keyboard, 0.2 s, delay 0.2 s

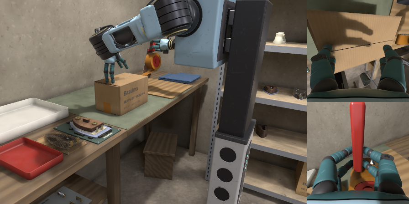R 2 160 1532, -78 15 61, 62 30 72, 15, tips 19 -16 129, 19 16 130, -19 15 130, -19 -16 130. L -181 272 1213, 21 91 36, 45 -41 79, 112, tips 19 65 131, 19 -67 131, -19 -66 131, -19 66 131. Base. Camera 472, 1 33 94, 100 -3 0

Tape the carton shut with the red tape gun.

R> x15 L> d1 w4 x11 index 0 1 0 B -2 4 0.0
